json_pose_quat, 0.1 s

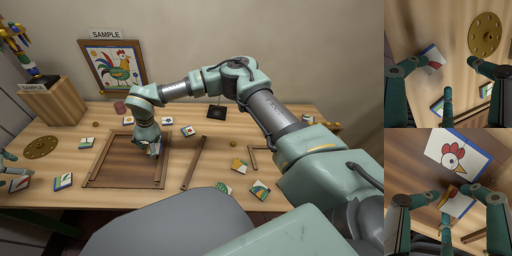R 505 -2 54, 3 8 -100, -39 -92 -8, 48, tips 0 -26 144, 33 13 145, -33 14 145. L 564 458 67, 40 2 -92, 91 9 40, 77, tips 0 46 146, 40 -24 147, -40 -23 147. Base. Head -21 47. Camera 101 -26 570, 63 -25 -73, -36 -93 0
{"right": {"position": [0.505, -0.002, 0.054], "rotation": [0.042, -0.979, 0.197, -0.008], "gripper": 0.048, "thumb": [0.000, -0.026, 0.144], "index": [0.033, 0.013, 0.145], "middle": [-0.033, 0.014, 0.145]}, "left": {"position": [0.564, 0.458, 0.067], "rotation": [0.145, 0.658, 0.724, 0.146], "gripper": 0.077, "thumb": [0.000, 0.046, 0.146], "index": [0.040, -0.024, 0.147], "middle": [-0.040, -0.023, 0.147]}, "base": [0.000, 0.000, 0.000], "head": [-0.368, 0.820]}

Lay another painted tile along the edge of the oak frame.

{"right": {"position": [0.505, 0.016, 0.046], "rotation": [0.042, -0.981, 0.190, -0.008], "gripper": 0.034, "thumb": [0.000, -0.025, 0.144], "index": [0.019, 0.010, 0.142], "middle": [-0.018, 0.011, 0.141]}, "left": {"position": [0.562, 0.483, 0.054], "rotation": [0.141, 0.651, 0.730, 0.152], "middle": [-0.040, -0.024, 0.146]}}
